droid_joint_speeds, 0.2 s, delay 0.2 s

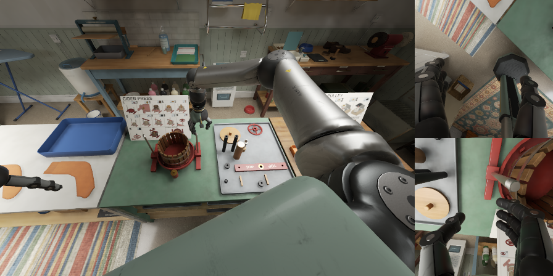R joints 95 26 -115 75 -69 9 58, 631 -196 1000, 1 -1 -100, 15 99 -1, 55, tips 0 -43 145, 23 30 147, 0 30 147, -23 29 147. L joints -19 135 25 129 -74 28 -108, 406 384 1219, -6 19 -98, 24 -95 -20, 126, tips 0 76 145, 23 -74 147, 0 -74 147, -23 -74 147. Torso joints 874. Base. Head -24 52. Camera 140 -16 1594, 55 -26 -79, -41 -91 1

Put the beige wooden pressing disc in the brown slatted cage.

[-0.18, 0.26, -0.14, -0.32, 0.23, 0.06, -0.56, 0.70, 0.000, 0.018, 0.000, 0.000, 0.007, 0.000, 0.000, 0.007, 0.000, 0.000, 0.000, 0.000, 0.01, -0.01, 0.00, 0.00, 0.00, 0.00, 0.00, 0.00, 0.000, 0.000, 0.000, 0.000, 0.000, 0.000, 0.000, 0.000, 0.000, 0.000, 0.000, 0.000, 0.000, 0.000, 0.000, 0.00, 0.00, 0.00]
